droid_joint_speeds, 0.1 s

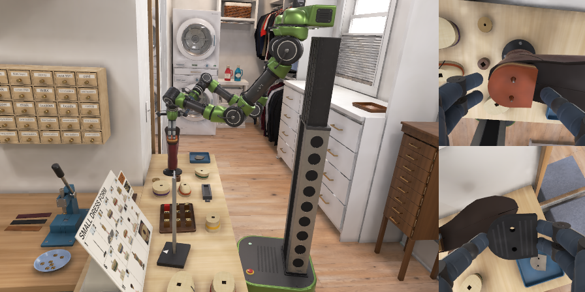R joints 5 11 110 45 -90 91, 621 -182 316, 51 4 -86, -6 -100 -8, 52, tips 0 -35 145, 12 34 146, -12 34 146. L joints -13 29 77 36 -87 118, 640 26 241, 1 0 -100, 19 -98 0, 67, tips 0 43 145, 12 -42 147, -12 -42 147. Torso joints 777. Base. Camera 254 1651 770, 7 -94 -33, -99 -9 5

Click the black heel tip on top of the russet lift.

[0.00, 0.00, 0.01, 0.00, 0.00, 0.00, 0.71, 0.000, 0.000, 0.000, 0.000, 0.000, 0.000, 0.000, 0.000, 0.000, 0.12, -0.62, 0.93, 0.09, 0.20, -0.27, 0.46, 0.000, 0.000, 0.000, 0.000, 0.000, 0.000, 0.000, 0.000, 0.000, 0.000, 0.000, 0.000, 0.00]
